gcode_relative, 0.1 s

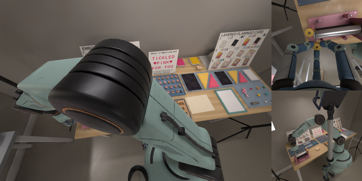R 210 517 153, 4 2 -100, -62 -78 -4, 18, tips 0 -17 145, 16 8 146, -15 8 145. Base. Camera 37 202 694, 47 -7 -88, -14 -99 0

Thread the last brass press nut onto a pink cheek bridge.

G91 G1 X-3.4 Y4.6 Z-1.0 A-0.2 B-0.1 C2.5 S3.4
